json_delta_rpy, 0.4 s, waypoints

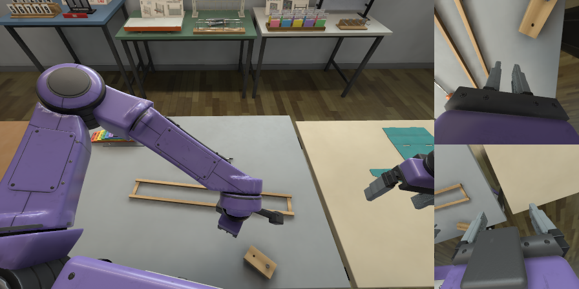R 380 -360 1019, 0 0 -100, 0 -100 0, 94. L 286 2 897, 1 1 -100, -96 28 0, 26. Base. Camera 124 14 1450, 61 12 -79, 19 -98 0

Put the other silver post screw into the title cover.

{"right": {"position": {"x": -0.1, "y": -0.1, "z": -0.1}, "rotation": {"roll": 0.1, "pitch": 0.0, "yaw": 0.0}}, "left": {"position": {"x": -75.1, "y": -105.8, "z": -4.6}, "rotation": {"roll": -0.5, "pitch": 0.6, "yaw": 5.0}}}
